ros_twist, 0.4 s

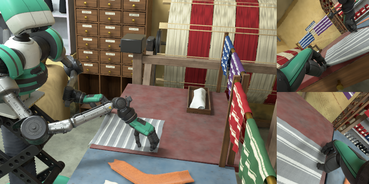R 654 -126 817, 6 0 -100, 100 -1 6, 40, tips 15 20 125, 21 74 126, 4 74 126, -13 75 122, -28 77 109. L 413 117 820, 64 4 -77, -77 -3 -64, 0, tips 15 -42 122, 21 -56 125, 4 -56 124, -12 -52 122, -28 -54 109. Base. Camera 796 -1200 1513, -15 91 -39, 98 18 3

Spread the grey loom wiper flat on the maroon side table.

right_twist: {linear: {x: 0.003, y: -0.004, z: -0.001}, angular: {x: 0.00, y: 0.00, z: 0.00}}
right_gripper: {position: 0.040}
right_thumb: {thumb_x: -0.002, thumb_y: -0.001, thumb_z: -0.003}
right_index: {index_x: 0.000, index_y: 0.000, index_z: 0.000}
right_middle: {middle_x: 0.000, middle_y: 0.000, middle_z: 0.000}
right_ring: {ring_x: 0.000, ring_y: 0.000, ring_z: 0.000}
right_little: {little_x: 0.000, little_y: 0.000, little_z: 0.000}
left_twist: {linear: {x: 0.000, y: 0.000, z: 0.000}, angular: {x: 0.00, y: 0.00, z: 0.00}}
left_gripper: {position: 0.000}
left_thumb: {thumb_x: 0.000, thumb_y: 0.000, thumb_z: 0.000}
left_index: {index_x: 0.000, index_y: 0.000, index_z: 0.000}
left_middle: {middle_x: 0.000, middle_y: 0.000, middle_z: 0.000}
left_ring: {ring_x: 0.000, ring_y: 0.000, ring_z: 0.000}
left_little: {little_x: 0.000, little_y: 0.000, little_z: 0.000}
cmd_vel: {linear: {x: 0.000, y: 0.000}, angular: {z: 0.000}}
